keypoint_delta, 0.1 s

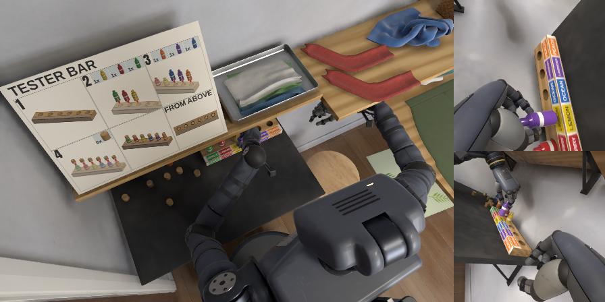R 357 1013 614, -51 85 -10, -86 -50 13, 10, tips 15 29 124, 15 65 125, 6 43 74, -10 40 66, -21 39 60. L 53 987 518, -50 80 33, -56 0 -83, 12, tips 15 -28 124, 15 -64 125, 6 -45 62, -11 -43 56, -22 -42 51. Base. Camera 1085, 0 90 43, 100 0 0

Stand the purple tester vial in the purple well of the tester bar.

R500500500t500501500i500499500m500500499l500500500 L529500514511501516500501496t501490497i502511497m500500500r500501500l501501500 B500500500
